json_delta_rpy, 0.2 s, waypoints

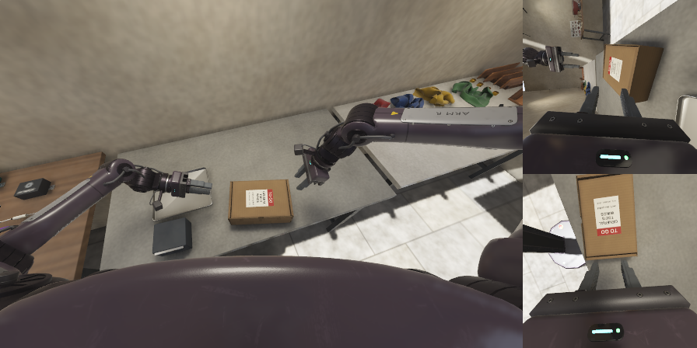R 438 -136 1016, -2 34 -94, 100 4 0, 41. L 427 199 979, 4 -93 -37, -1 37 -93, 40. Base. Head 0 57. Camera 125 1 1555, 54 0 -84, 0 -100 0

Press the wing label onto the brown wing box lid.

{"done": true}
